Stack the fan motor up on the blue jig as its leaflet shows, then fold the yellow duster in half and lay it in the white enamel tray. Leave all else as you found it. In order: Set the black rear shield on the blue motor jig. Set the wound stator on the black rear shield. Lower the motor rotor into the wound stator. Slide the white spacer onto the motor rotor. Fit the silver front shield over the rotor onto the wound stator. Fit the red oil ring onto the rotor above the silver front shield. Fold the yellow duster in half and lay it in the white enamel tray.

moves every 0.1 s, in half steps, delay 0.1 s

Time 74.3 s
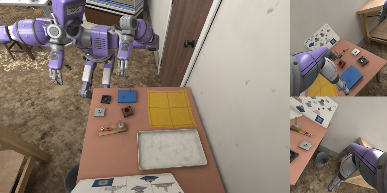C553 R395647392500600500485500401096t515488623i521606624m504606625r487607622e323602414 L475635403500600500514500599096t515512623i521394624m504394625r487393622e518636468

hold
R500496500 L500496500
R500488500e501504494 L500488500e500496491
R499476502e505504491 L499476502e502490488
R502466501e504494493 L499466502e501476489
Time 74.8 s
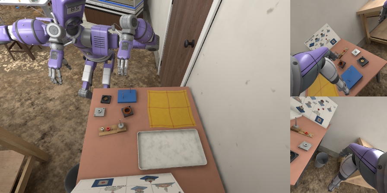C553 R395644392500600500485500401096t515488623i521606624m504606625r487607622e323602413 L475632403500600500514500599096t515512623i521394624m504394625r487393622e518635466

R500456500e504484497 L500456500e500466487
R500446500e505478498 L502446501e500460482
R500448500e504474500 L500446500498500499500e500458487
R500454500e504472502 L500452500e501460494
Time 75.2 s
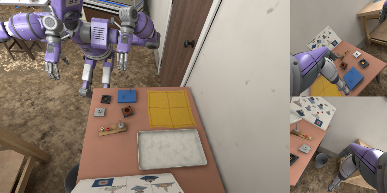C553 R395634392500600500485500401096t515488623i521606624m504606625r487607622e324598412 L475622404500600499514501599096t515512623i521394624m504394625r487393622e518627463

R500460500e502474501 L500460500e499464497
R500456500e504472502 L500458500e500460496
R500460500498500499500e504472502 L498460499e501460498
R500458500e504472502 L500460500e501460498
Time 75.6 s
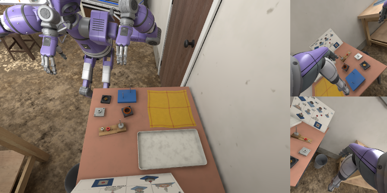C553 R395625392500600500485500401096t515488623i521606624m504606625r487607622e324592413 L475614403500600499514501599096t515512623i521394624m504394625r487393622e518619462

R500460500e504470502 L500460500e500462500
R500458500e504468502 L500456500e500458500
R500454500e504466502 L500452500e501454498
R500452500e504464505 L500452500e500454500
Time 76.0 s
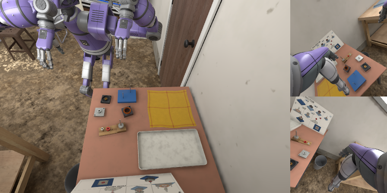C553 R395616392501600499485499401096t515488623i521606624m504606625r487607622e325586413 L475604403500600499514501599096t515512623i521394624m504394625r487393622e518610462

R500456500e504466505 L500456500e500458500
R500464500499500502500e504474502 L500466500e500466500
R500462500e504472502 L500462500e500464500
R500460500e503470504 L500460500e501460503
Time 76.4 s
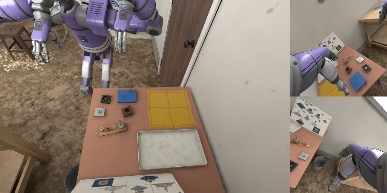C553 R395608392500600499485499401096t515488623i521606624m504606625r487607622e326579414 L475596403500600499514501599096t515512623i521394624m504394625r487393622e518602462

R500460500e502470505 L500460500e500458504
R500464500e503474504 L500464500e500462504
R500468500e503480504 L500468500e500466504
R500470500e504484505 L500470500e500468504
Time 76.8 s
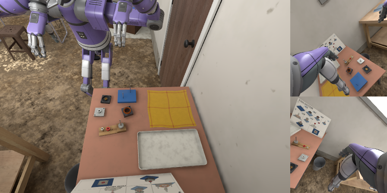C553 R395600392500600499485499401096t515488623i521606624m504606625r487607622e326574415 L475588404500600499514501599096t515512623i521394624m504394625r487393622e518593462

R498478499503500499500e503492504 L501476498e500472504
R498486499e503498504 L501484498502500501500e500478504
R499494497e502506501 L499494497
R501502498e503508499
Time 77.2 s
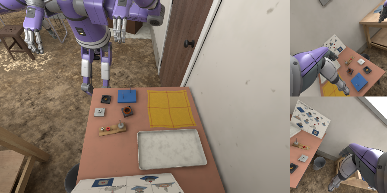C553 R395596392501600500485500401096t515488623i521606624m504606625r487607622e327573415 L475585403500600500514501599096t515512623i521394624m504394625r487393622e519589463

R500506500e501506498
hold
hold
hold
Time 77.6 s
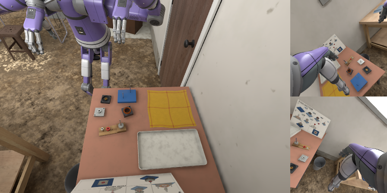C553 R395597392500600500485500401096t515488623i521606624m504606625r487607622e327574415 L475585403500600500514500599096t515512623i521394624m504394625r487393622e518589463

L505500496499498502500
L517504489497494505500
L532510478495490509500e497530501
L549520467494486515500e496552503
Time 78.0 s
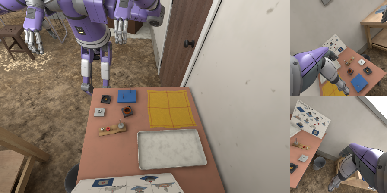C553 R395597392500600500485500401096t515488623i521606624m504606625r487607622e327573415 L478586401497600498510502599096t515512623i521394624m504394625r487393622e518592464

L563532454492482519500e493566501
L573552444493480521500e486582497
L574572433492478523500e475594487
L565596424497478523500e463602476
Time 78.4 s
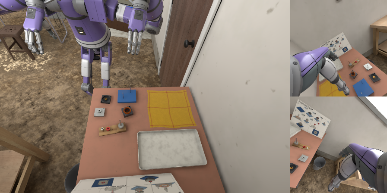C553 R395597392500600500485500401096t515488623i521606624m504606625r487607622e327573415 L492596390482598492496507600096t515512623i521394624m504394625r487393622e516608463

L548620414500482521500e450606462
L521636405504488518500e435604447
L486650395506494514500e419600434
L445648387507500508500e405586422
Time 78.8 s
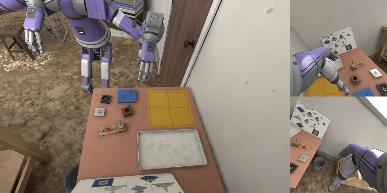C553 R395597392500600500485500401096t515488623i521606624m504606625r487607622e327574415 L497623371469595493486503599096t515512623i521394624m504394625r487393622e503629452

L402642382509510500500e390572412
L362626381508518493500e380554407
L338594391505524487500e380532411
L325566402500530482500e380514416
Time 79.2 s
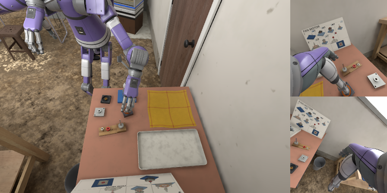C553 R395597392500600500485500401096t515488623i521606624m504606625r487607622e327573415 L472649348471596502497497600096t515512623i521394624m504394625r487393622e480640434

L317540414497534476500e379500420
L327514428494532474500e391488433
L342498443491530475500e402480446
L369486460490526476500e420478459
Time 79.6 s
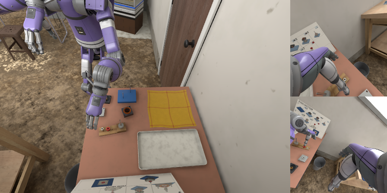C553 R395597392500600500485500401096t515488623i521606624m504606625r487607622e327573415 L438654332488599505520497598096t515512623i521394624m504394625r487393622e458638419

L395482471488522480500e436480471
L428484482491516486500e458486482
L458490489495508493500
L486496497497502496500
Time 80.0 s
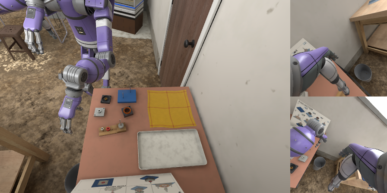C553 R395597392500600500485500401096t515488623i521606624m504606625r487607622e327573415 L422651328500600501531500595096t515512623i521394624m504394625r487393622e448634414

hold
hold
hold
B500500501
B501503506
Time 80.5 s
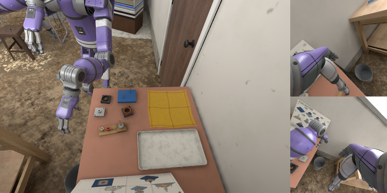C553 R395597392500600500485500401096t515488623i521606624m504606625r487607622e327573415 L422651328500600500531500595096t515512623i521394624m504394625r487393622e448634415

B503509516
B505516528
B507522540
L504502497 B508527550
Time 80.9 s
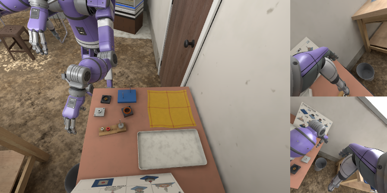C553 R404597390501600500491500400096t515488623i521606624m504606625r487607622e338573408 L435651327500600500526500597096t515512623i521394624m504394625r487393622e459634416

B509531557
B510534563
B511536567
B511539571
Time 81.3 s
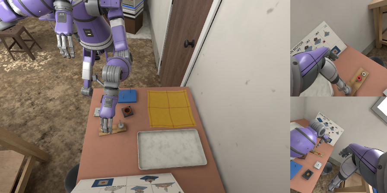C553 R435597388500600500508500400096t515488623i521606624m504606625r487607622e368573394 L475651331500600500509500600096t515512623i521394624m504394625r487393622e486634423

B511538570
B510538569
B510535566
B509532559
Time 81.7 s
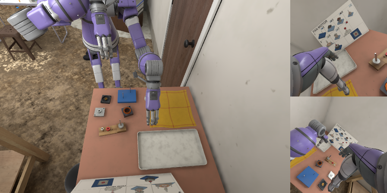C553 R471597392500600500527500404096t515488623i521606624m504606625r487607622e404573384 L523651344500600500489500599096t515512623i521394624m504394625r487393622e513634436

B508527550
B507523542
B506517532
B504511520
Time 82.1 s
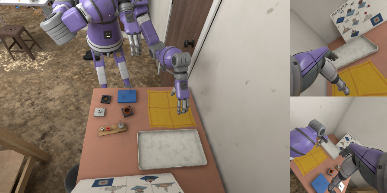C553 R495597399500600500540500408096t515488623i521606624m504606625r487607622e427573382 L553651359500600500475500597096t515512623i521394624m504394625r487393622e530634447

B501504508
hold
hold
hold
